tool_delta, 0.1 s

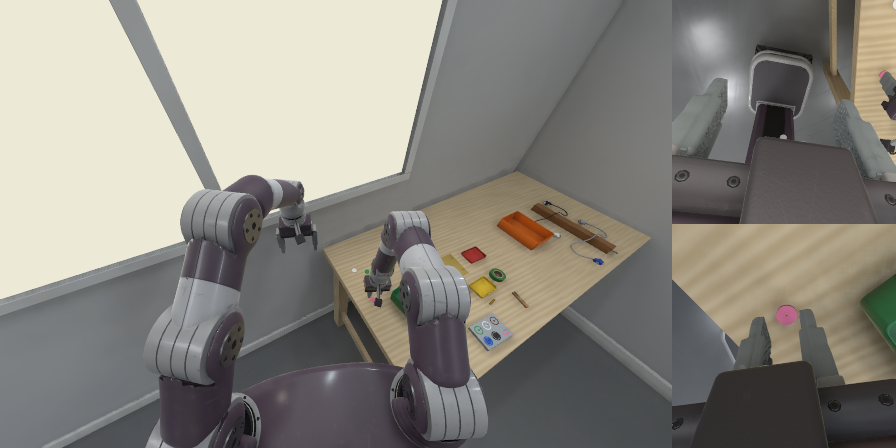R 155 857 448, 0 100 9, 100 0 5, 28. L -122 583 474, 0 100 0, 99 0 13, 94. Base. Camera 906, 0 71 71, 100 0 0

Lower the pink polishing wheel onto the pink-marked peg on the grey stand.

R499500508 L500500500500500500500 B500500500
